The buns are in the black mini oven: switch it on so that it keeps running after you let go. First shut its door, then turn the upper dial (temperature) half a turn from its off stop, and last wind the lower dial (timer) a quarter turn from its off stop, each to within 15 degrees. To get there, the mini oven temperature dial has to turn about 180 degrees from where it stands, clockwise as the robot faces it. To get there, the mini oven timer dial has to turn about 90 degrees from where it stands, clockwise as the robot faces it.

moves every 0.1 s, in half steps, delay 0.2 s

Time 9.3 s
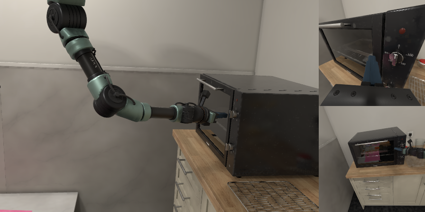C513 R576578566574515566564514425000e468551483

hold
R503498500
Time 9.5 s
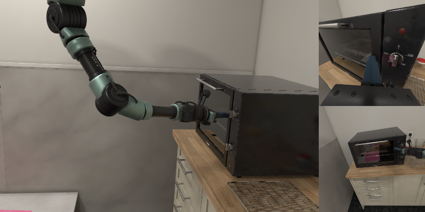C513 R576578567575516564563514424000e469550483

hold
R501498498501502498524
R493496492500508497500
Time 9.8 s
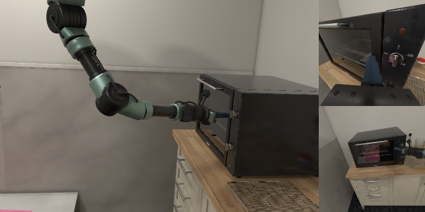C513 R576578567575516565563514424000e469550483

R488494477498518493500
R482492462496526489500
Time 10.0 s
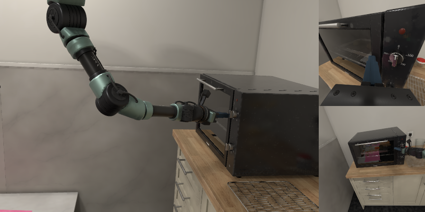C513 R575578568575515564563514423010e468550482

R468494466496530489500
R468490464497532487500
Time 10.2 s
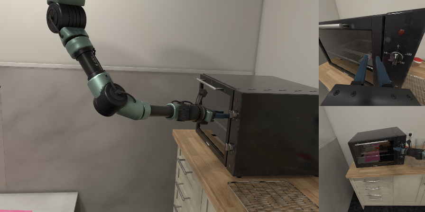C513 R573577563583513555554510416024e465551479

R470490463497532487500
R480488461496534489500
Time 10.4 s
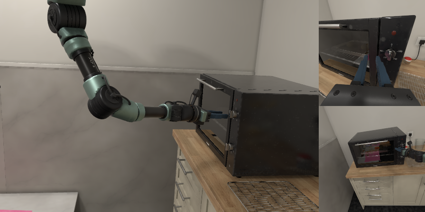C513 R569576559589510544544507410024e460554479

R493486458496532489500
R516488467496528489500
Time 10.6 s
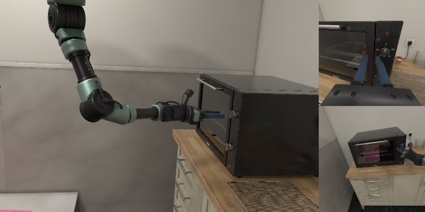C513 R567574554595506532532504405024e454557481

R536492480498524490500
R539496496499514494500
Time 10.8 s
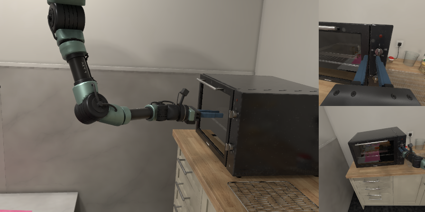C513 R568573550598503521521501402024e453559484

R533500501
R523500500
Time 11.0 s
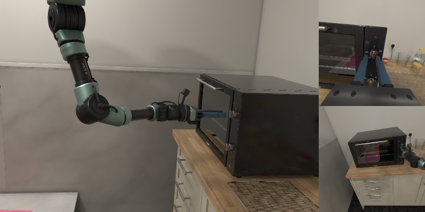C513 R572573549599501516516501401024e456559488

R514500501500500500500
hold
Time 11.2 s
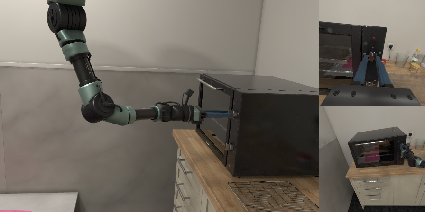C513 R575573549599500515515501401024e459558489

R502500501
hold
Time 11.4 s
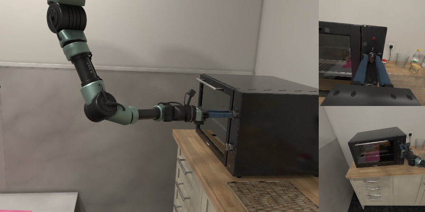C513 R576573550599500515515500401024e459558489

R500500500500500500476
hold
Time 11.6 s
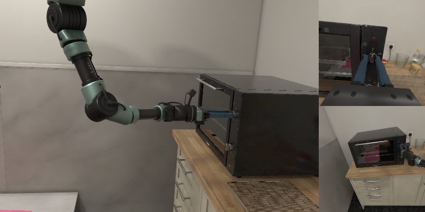C513 R576573550599500515515500401024e459558489

hold
hold
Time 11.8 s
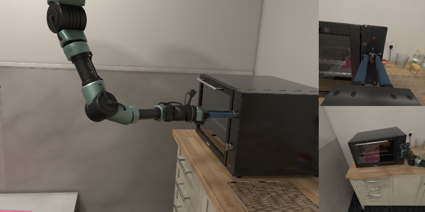C513 R576573549599500515515500401009e459558489

hold
hold
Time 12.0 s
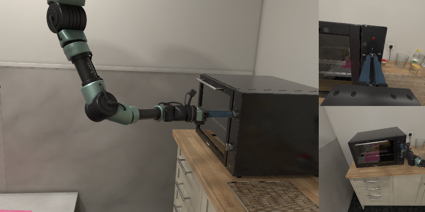C513 R576573549599500515515500401009e459558489

R499500502536500506500
R499500502575500512500
R499500502594500514500
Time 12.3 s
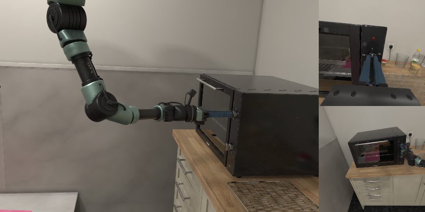C513 R576573550599500515515520403009e459559490

R499500502603500516500
R499500502606500516500
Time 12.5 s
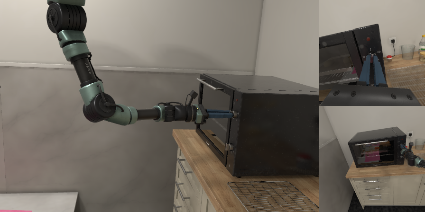C513 R576573550599500515513546412009e456560492

R500500500604500517500
R500500500606500516500
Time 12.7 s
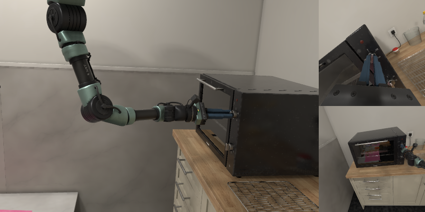C513 R576572550599500515508584446009e454562495

R500500500606500516500
R500502500607500517500
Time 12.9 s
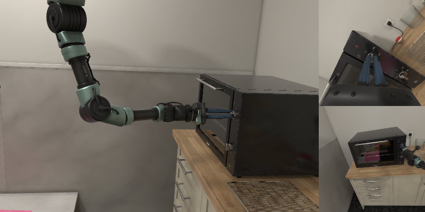C513 R576572550599500515503599483009e452563497

R500502500604500517500
R500502500604500517500
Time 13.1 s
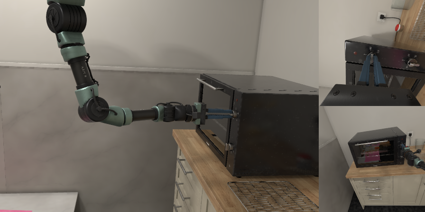C513 R576572550599500515497597524009e451563499

R500502500606500519500e495502506
R500502500606500519500
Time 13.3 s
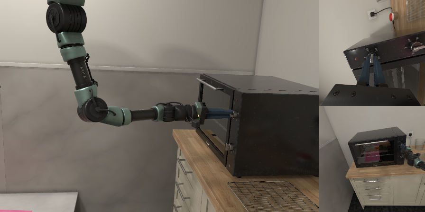C513 R576572550599500515491580560009e450564500

R500504500604500517500
R499504502597500517500
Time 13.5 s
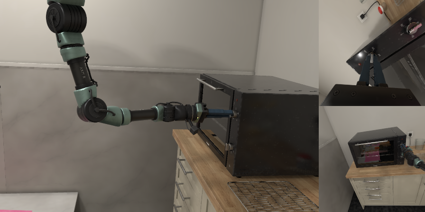C513 R576572550599500515488557581009e449564501

R499504502586500515500
R499504502552500509500
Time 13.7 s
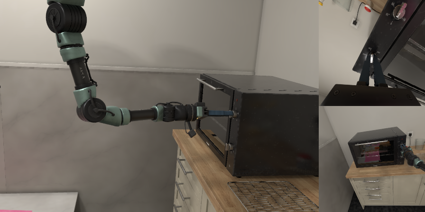C513 R576572550599500515485523596009e449564502

hold
hold
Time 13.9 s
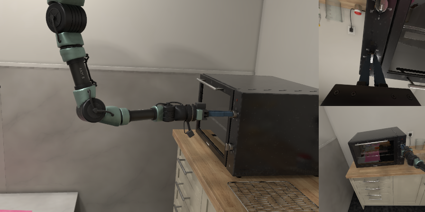C513 R576572549599500515485499599009e448564503

hold
R499504502499500502515
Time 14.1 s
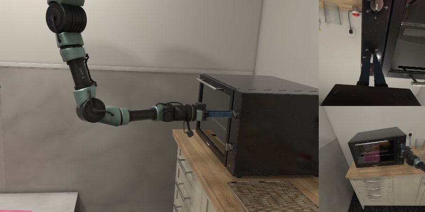C513 R576572549599500515485499599009e448564503

hold
hold
hold
